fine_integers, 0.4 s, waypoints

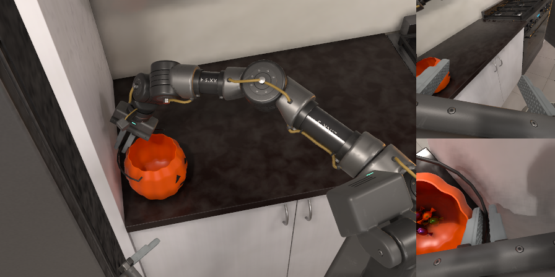R 778 -141 134, 32 42 -85, 86 25 45, 12. L 392 106 271, -4 -96 -29, -89 16 -42, 110. Camera 52 378 1160, 40 -50 -77, -82 -57 -7
77791,-14131,13435,16994,24670,8584,1195,39169,10616,27129,10809,-18105,13070,11000

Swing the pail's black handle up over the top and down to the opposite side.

77774,-14207,13509,16987,24661,8599,895,39147,10588,27139,10806,-18108,13071,11000
